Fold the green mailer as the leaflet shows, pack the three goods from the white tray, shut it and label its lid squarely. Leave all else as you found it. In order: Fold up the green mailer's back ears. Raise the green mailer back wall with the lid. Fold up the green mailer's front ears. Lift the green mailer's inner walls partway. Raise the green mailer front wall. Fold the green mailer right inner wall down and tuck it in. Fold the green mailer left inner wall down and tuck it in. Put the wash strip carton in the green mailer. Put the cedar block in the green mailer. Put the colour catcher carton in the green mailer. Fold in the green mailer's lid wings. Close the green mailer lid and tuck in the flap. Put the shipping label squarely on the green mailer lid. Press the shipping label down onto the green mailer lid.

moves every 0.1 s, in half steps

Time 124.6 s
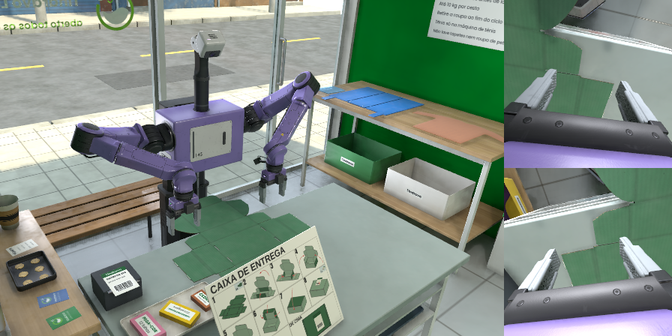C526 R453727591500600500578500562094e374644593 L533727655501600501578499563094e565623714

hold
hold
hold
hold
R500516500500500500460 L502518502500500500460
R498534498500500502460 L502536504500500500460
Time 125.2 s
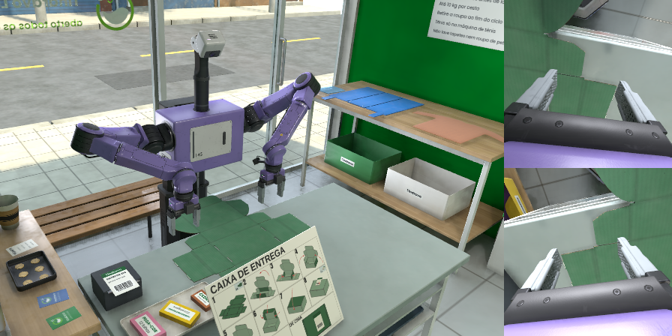C526 R453728591500600500578500562073e374644593 L532728654500600500578500562076e565623714

R498550498500500502460 L504552506500498500460
R498558498500500500460 L504558504500498500460
R498560498500500500460e514518484 L504560506500498500460e511526470
R496560498500500500481 L504558506500500500478
R496554500 L502554506
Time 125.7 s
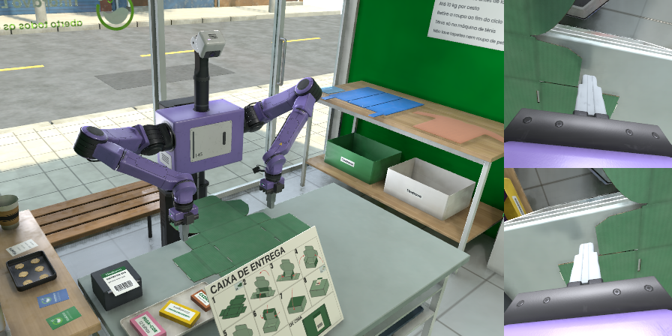C526 R452739591499600500578500562000e377646590 L533739655500600500578500563000e567627708

R498548500 L502548504
R500544500 L500544502
R500538500 L500538500
R500528500 L500528500
L500516500
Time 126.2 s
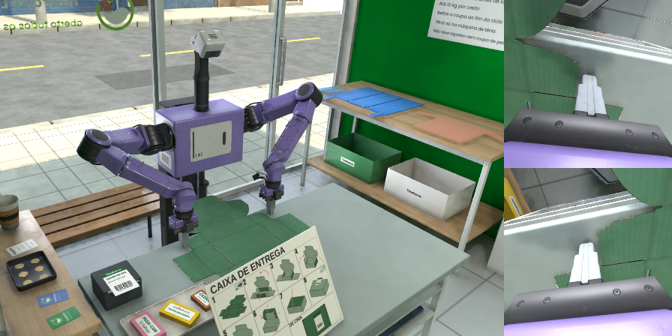C526 R452747591499600500578500562000e381648588 L533747656500600500578500562000e567631703

hold
hold
hold
R500504502500498500500 L500504500
R500508502500498498500 L502508500
R500510502
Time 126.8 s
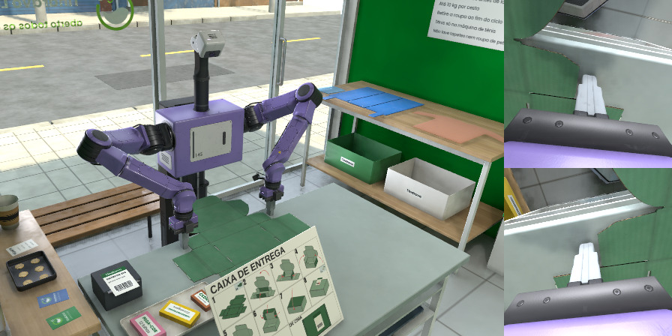C526 R452747591500600500578500563000e381648588 L533747656500600500578500562000e567631702

hold
hold
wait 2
R508506508 L494506494
R516504512 L488502488
R516502514
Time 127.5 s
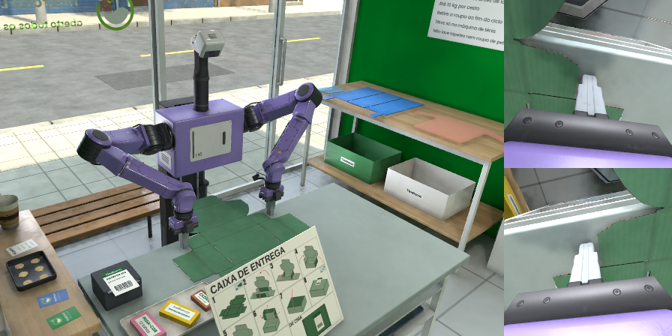C526 R453747591500600500578500563000e382648588 L533747655500600500578500562000e567631702

R514500510500500500500 L490498488
R512482506496500506500e518486497 L494482492502500496500e492490494
R510464506490500512500e532468499 L492464492508500488500e476474485
R514446510483500520500 L486446488517500480500
R516444514479500523500 L484442486519500477500
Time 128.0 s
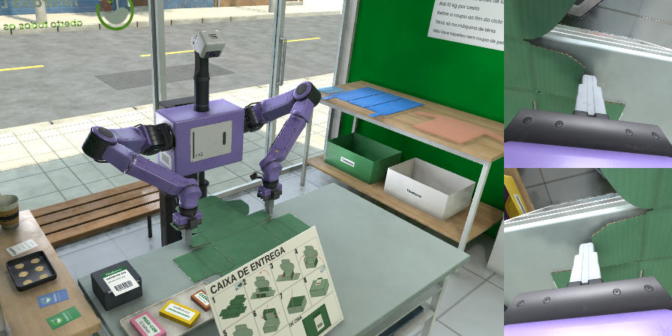C526 R455743593495600496578507563000e387644587 L532743654505600504578493562000e563628699

R506468506490500512500 L494468494508500488500
R494502494504500494500 L508502504494500506500
R486538488517500480500 L514538510483500520500e549534543
R484554488519500477500 L514554512481500523500e559548548
R488546494515500480500 L508546510485500518500
